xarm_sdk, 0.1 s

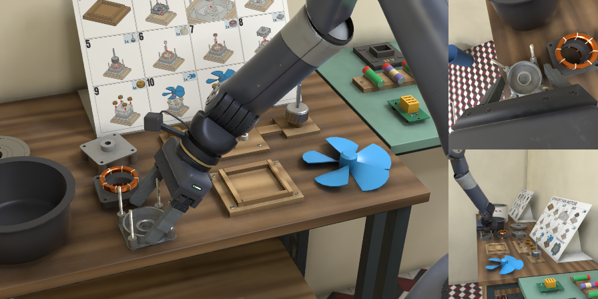R 578 140 28, 36 52 -77, 82 -57 1, 86. Base. Camera -61 797 772, 49 -66 -56, -80 -60 1
arm.set_servo_cartesian([577.6, 140.3, 27.7, 179.6, -39.2, 55.7])
arm.set_gripper_position(665)
base.move(0.0, 0.0, 0.0)

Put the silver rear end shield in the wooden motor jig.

arm.set_servo_cartesian([577.5, 141.2, 27.9, 179.7, -39.2, 55.2])
arm.set_gripper_position(355)
